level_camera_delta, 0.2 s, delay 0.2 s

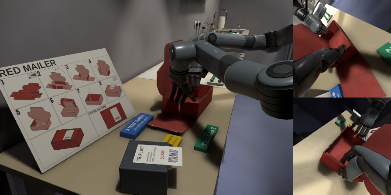R 236 353 1025, 8 99 13, -47 15 -87, 0, tips 15 33 122, 24 52 122, 6 45 64, -14 43 57. L 108 339 785, -27 95 -13, -35 -22 -91, 0, tips 67 -95 80, 27 -80 105, 6 -85 111, -16 -79 106. Base. Camera 404, 0 36 93, 100 1 0

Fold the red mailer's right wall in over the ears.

R499507503485499508500t503530487i498480489m500500500r500500500 L497510499496499500500t501500500i500498501m500500501r500500500 B500500500
